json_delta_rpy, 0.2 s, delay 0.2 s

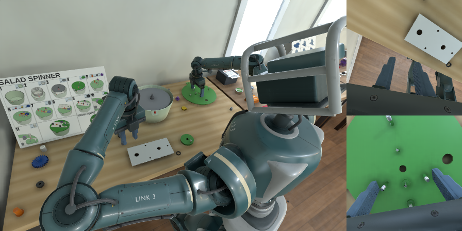R 574 -330 34, -4 -21 -98, -98 19 0, 96. L 360 292 201, -1 1 -100, 0 -100 -1, 33. Base. Camera -19 471 695, 52 -52 -68, -65 -75 9

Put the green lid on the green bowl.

{"right": {"position": {"x": -0.1, "y": -0.2, "z": -0.3}, "grip": 0.51}}
